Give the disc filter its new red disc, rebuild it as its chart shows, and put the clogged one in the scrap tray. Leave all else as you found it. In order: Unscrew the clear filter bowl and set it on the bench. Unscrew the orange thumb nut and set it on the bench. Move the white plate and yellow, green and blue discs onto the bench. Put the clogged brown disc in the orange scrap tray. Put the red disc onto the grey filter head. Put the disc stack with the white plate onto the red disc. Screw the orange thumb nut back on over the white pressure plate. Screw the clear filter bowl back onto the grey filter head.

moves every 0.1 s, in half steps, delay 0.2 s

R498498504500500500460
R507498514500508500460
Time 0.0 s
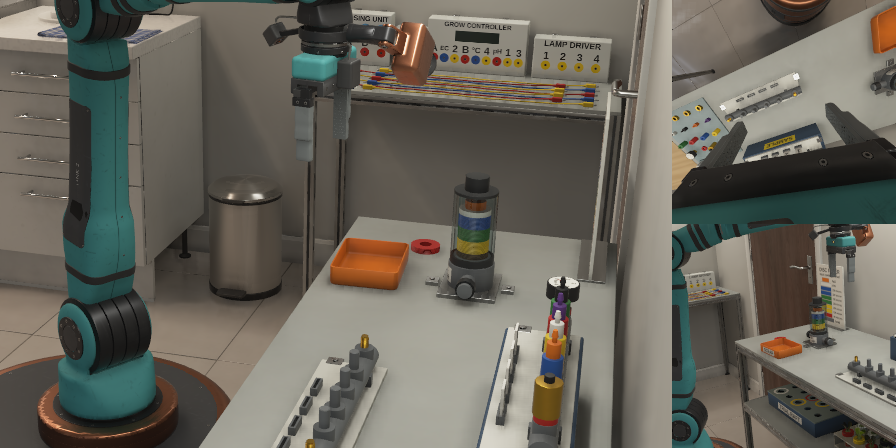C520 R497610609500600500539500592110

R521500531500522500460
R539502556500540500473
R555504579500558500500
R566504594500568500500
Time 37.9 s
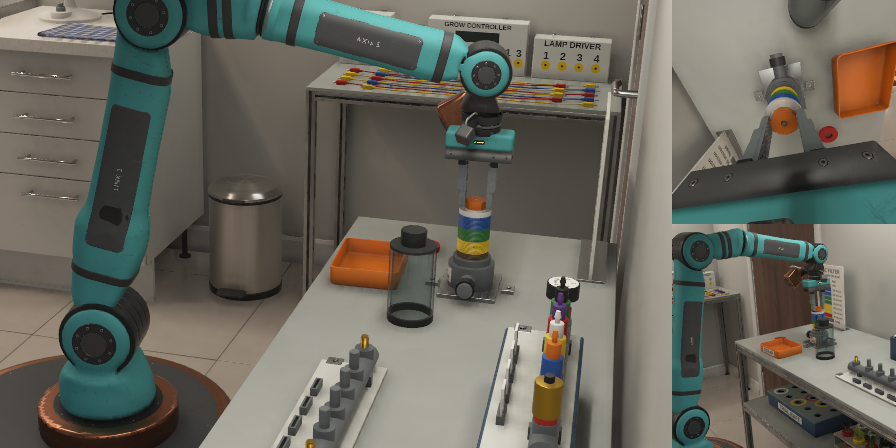C520 R562659697500600500401500511034

R498496504500374500500
R498496504500374500500
R497496503500380500500
R497496503500416500500
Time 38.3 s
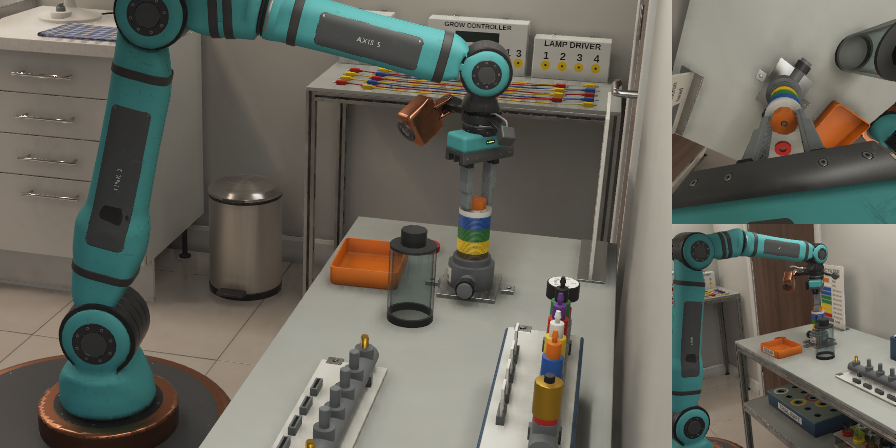C520 R562659697500600500423500437034

hold
hold
hold
hold
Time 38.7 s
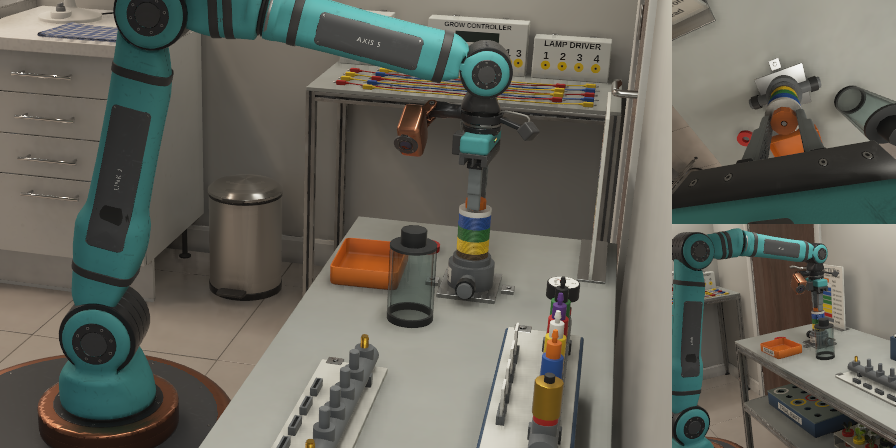C520 R562659697500600500468500405034

R497496501500500500512
hold
hold
hold
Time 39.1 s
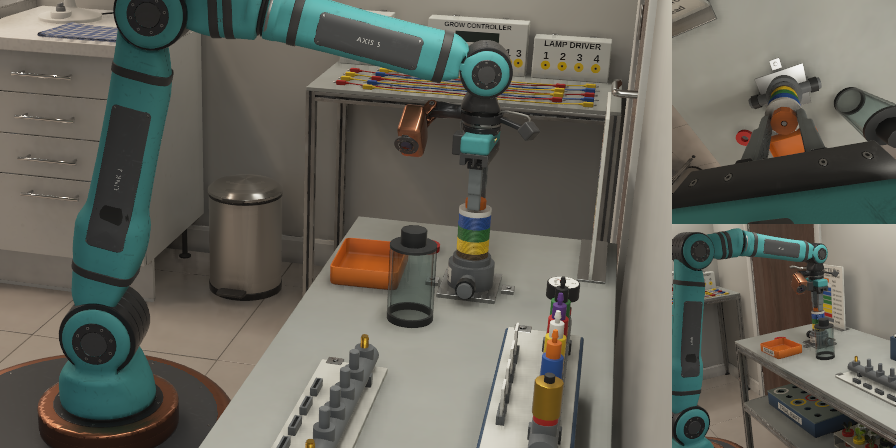C520 R562659697500600500469500405045

R498500499500526500500
R498498499500570500500
R498498499500608500500
R498496499501628498500
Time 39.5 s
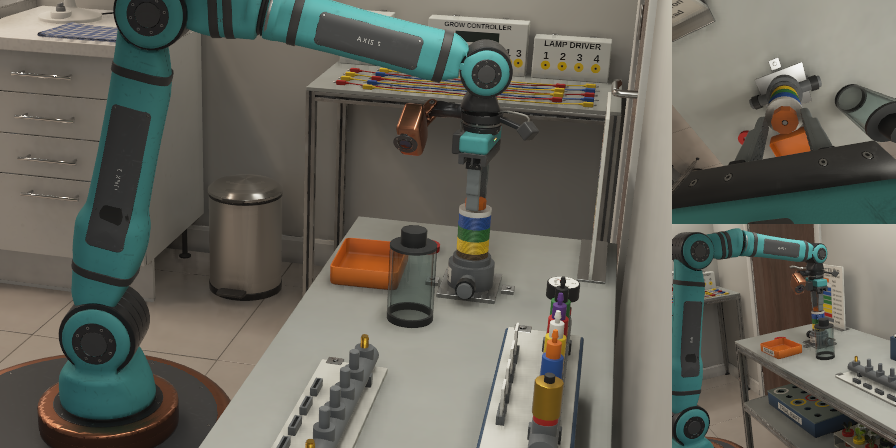C520 R562659697500600500461500408046

R498498499501632498500
R496498498503632499500
R496498498502632501500
R496498498502632501500
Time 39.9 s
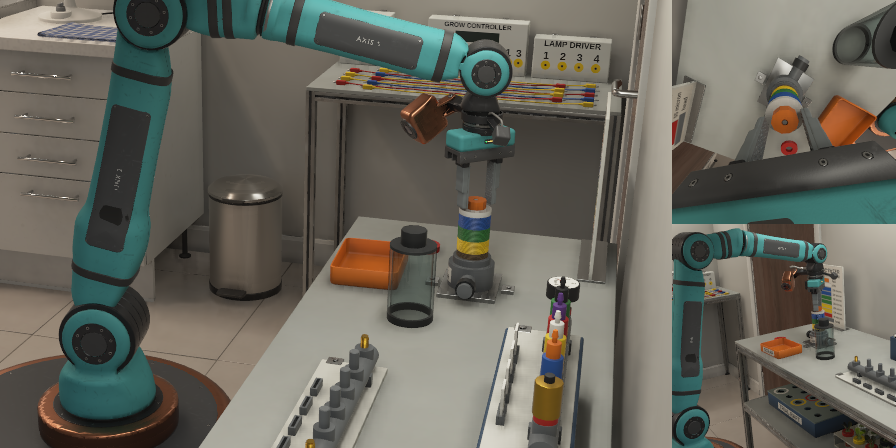C520 R562659697500600499407500462046

R497496501500634500500
R497496501501634498500
R498496499501632498500
R498498499501632498500
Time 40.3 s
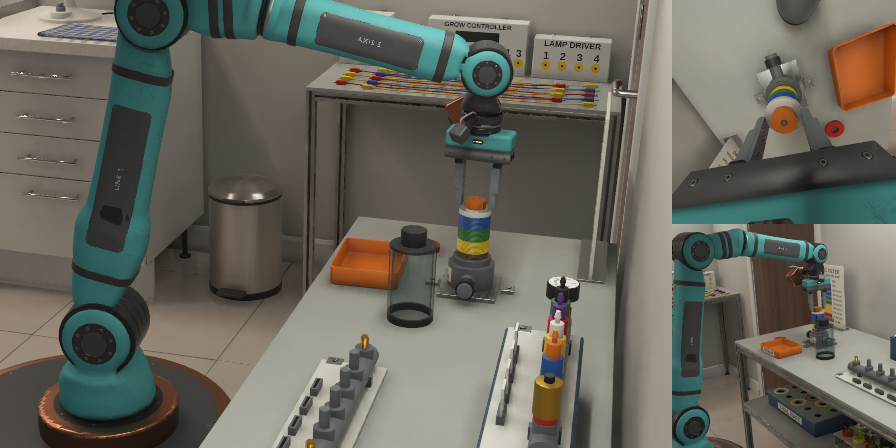C520 R562659697499600500410499543046

R498498499500632500500
R498498499500632500500
R498498499498632499500
R498498499498632499500
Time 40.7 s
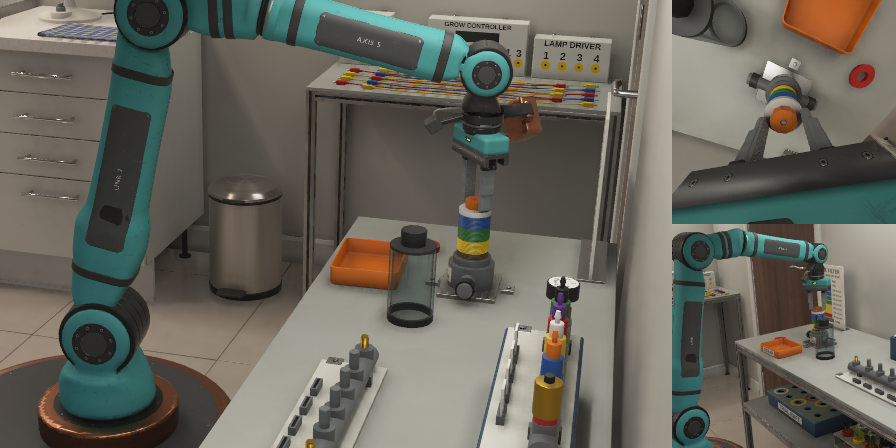C520 R562659697499600500472500596046

R497496501498632499500
R497496501500632500500
R496496498500634500500
R496498498500634500500
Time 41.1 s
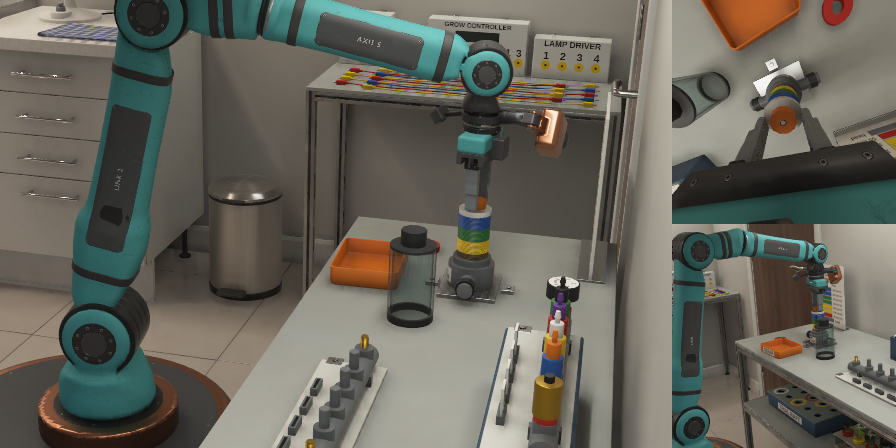C520 R562659697500600500552500586046

R498498499500632500500
R497498501498632499500
R498498499498632499500
R498496499500632500500
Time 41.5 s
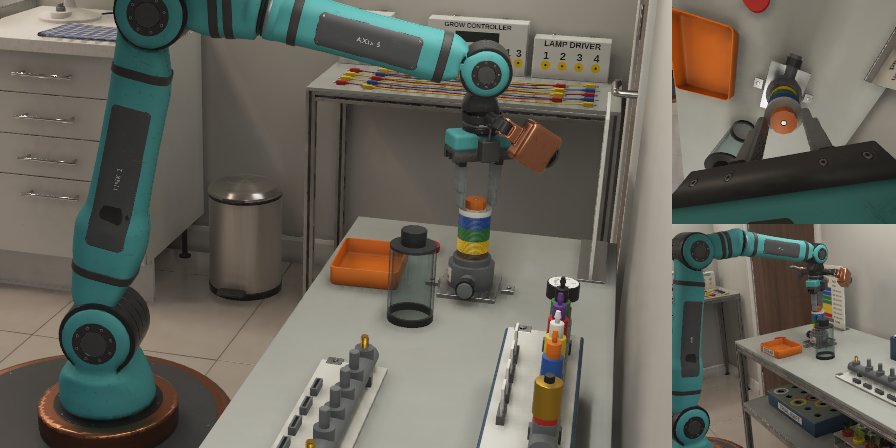C520 R562659697500600501598500519046

R498496499500608500500
R498498499500564500500
hold
hold
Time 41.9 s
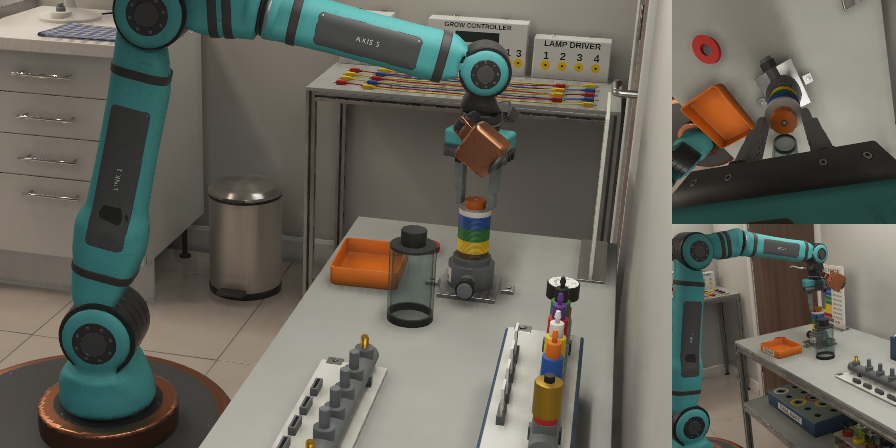C520 R562659697500600500585500447046

hold
hold
R498496499500500500460
R498496499500500500460
R498496499500500500460
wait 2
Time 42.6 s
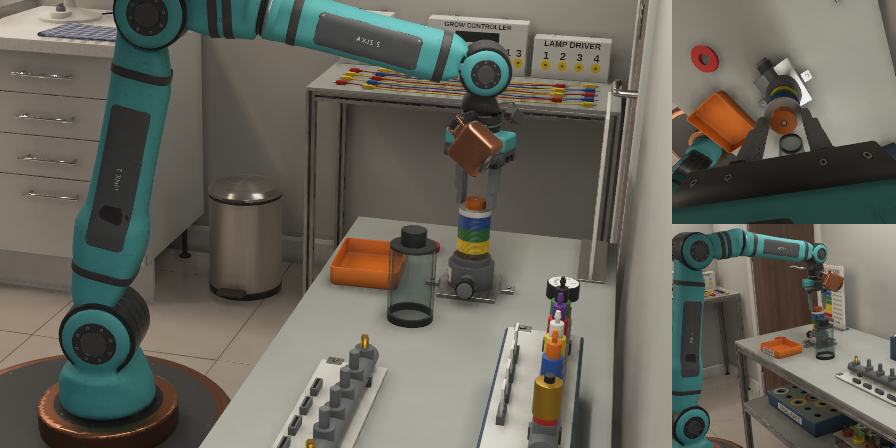C520 R562659697500600500582500443046

R498498499500500500466
R498498499
hold
R498498499500474500500
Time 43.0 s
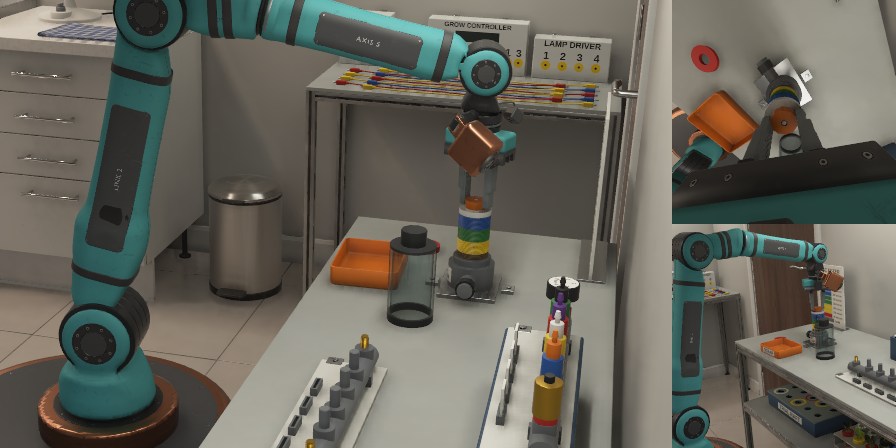C520 R562659697500600500582500443032

R498498499500430500500
R498496499500392500500
R498496499500374500500
R498496499500368500500
R498494499500368500500
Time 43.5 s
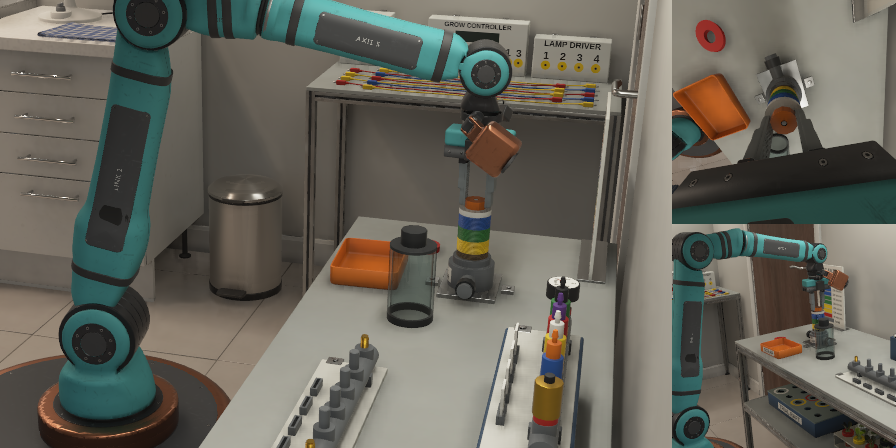C520 R562659697500600500597500475032

R498494499500368500500
R498494499500368500500
R500492500500366500500
R500492500500366500500
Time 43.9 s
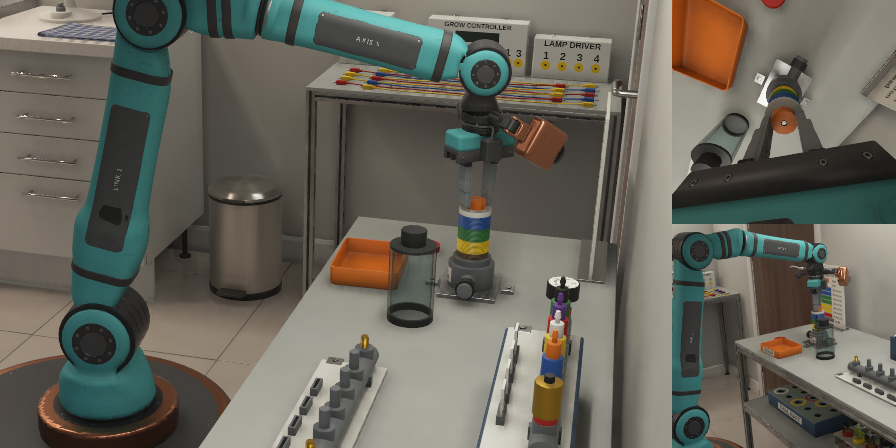C520 R562659697500600500584500554032

R500492500500366500500
R500492500500368500500
R500492500498368499500
R500492500498368499500
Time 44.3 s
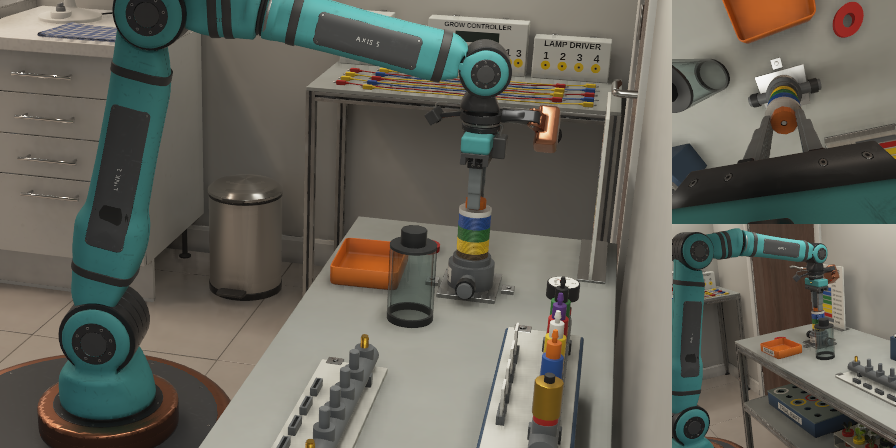C520 R562659697500600500516500599032

R500492500500366500500
R500492500501366498500
R500492500501368498500
R499492502501368498500
